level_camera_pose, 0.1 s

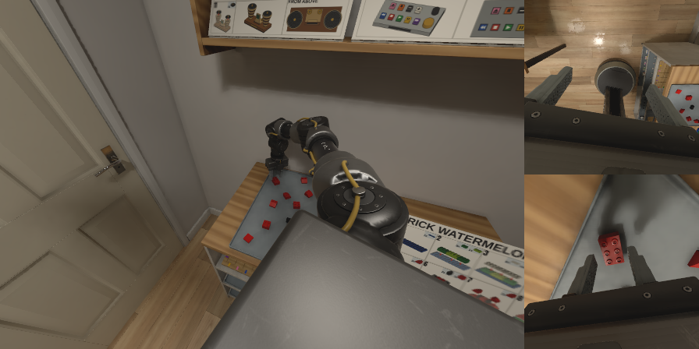R 75 642 714, 0 100 -1, 92 1 38, 46. L -543 208 76, 0 100 0, 58 0 81, 110. Base. Head -54 41. Camera 692, 0 66 75, 100 0 0
R519660428500600499592501538046 L364552269500600500558500581110 B500500500 E500500

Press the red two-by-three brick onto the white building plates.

R519661428500600500592501539046 E501500
